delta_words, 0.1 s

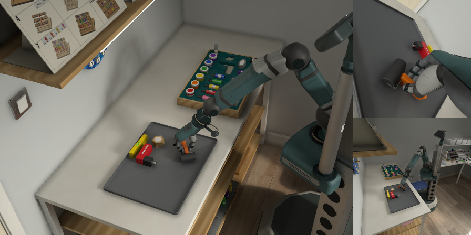R -36 1304 1285, -1 100 8, -99 0 -15, 12, tips 16 34 124, 21 60 125, 4 61 124. Base. Camera 1338, -4 66 75, 100 6 0

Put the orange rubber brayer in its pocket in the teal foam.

R up 9 close 12t500513496i500491497m501495499 B500500500
